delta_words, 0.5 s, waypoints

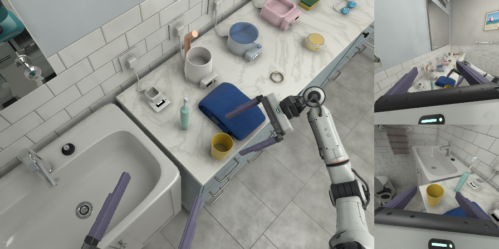R 177 810 386, -82 52 -22, -26 0 96, 128. L -41 488 115, 33 7 94, 94 -7 -32, 128. Camera 1791, 1 89 46, 100 -2 0

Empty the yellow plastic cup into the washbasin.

R left 2 down 10 near 1 tipaway 0 L right 0
